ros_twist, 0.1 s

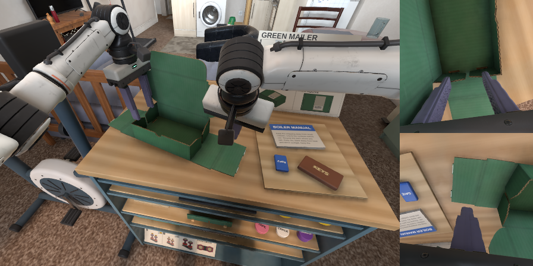R 510 -56 91, 43 -11 -90, 36 93 6, 0. L 619 238 72, 1 -6 -100, -93 36 -3, 62. Base. Head 5 44. Camera 150 7 431, 72 6 -69, 9 -100 0

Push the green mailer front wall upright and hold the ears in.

right_twist: {linear: {x: -0.071, y: -0.126, z: -0.114}, angular: {x: -0.31, y: -0.10, z: -0.03}}
right_gripper: {position: 0.000}
left_twist: {linear: {x: -0.005, y: -0.001, z: -0.015}, angular: {x: 0.00, y: 0.00, z: 0.00}}
left_gripper: {position: 0.062}
cmd_vel: {linear: {x: 0.000, y: 0.000}, angular: {z: 0.00}}
head: {pan: 0.00, tilt: 0.00}
